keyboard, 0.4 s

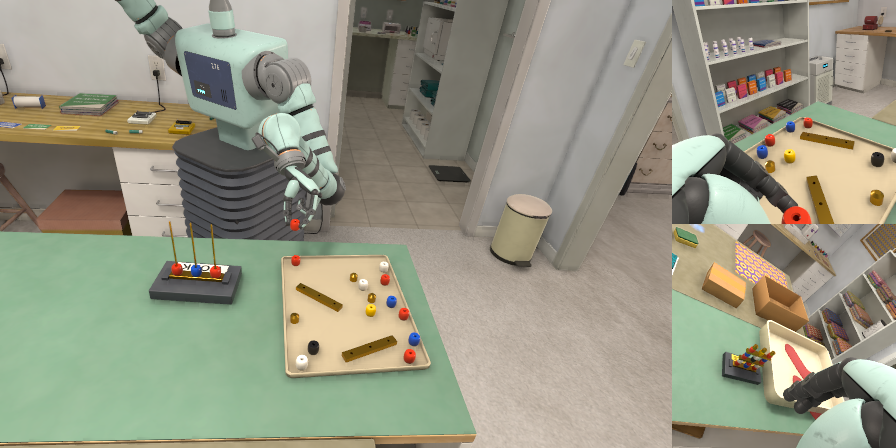R -502 62 917, 0 100 0, -56 0 -83, 81, tips 13 -10 103, 18 89 104, 3 90 105. L -44 418 663, -21 76 -61, -95 0 33, 6, tips 12 -26 104, 13 -53 105, 6 -36 54. Base. Camera 536, 5 53 85, 100 -9 0

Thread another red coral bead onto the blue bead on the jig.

R> a1 L> a89 r33 s19 q11 x6 middle 0 -1 -1
